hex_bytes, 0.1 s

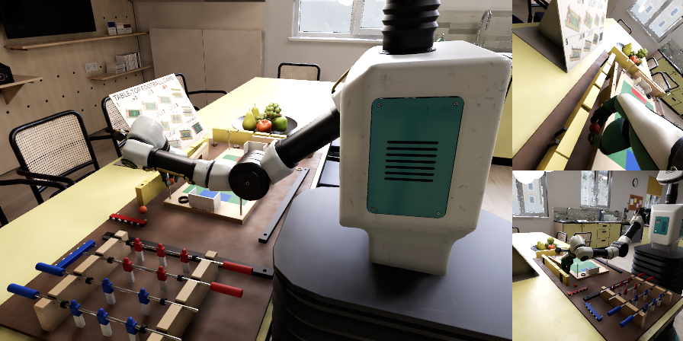R -263 487 911, 0 100 0, 30 0 95, 15, tips 15 31 125, 24 62 125, 7 62 125, -10 41 57, -22 41 52. Base. Camera 1286, 0 45 90, 100 0 0

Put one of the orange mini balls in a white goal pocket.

801801766800800800FEA8008008008008008008008008008008008007FC80B7F4800800800
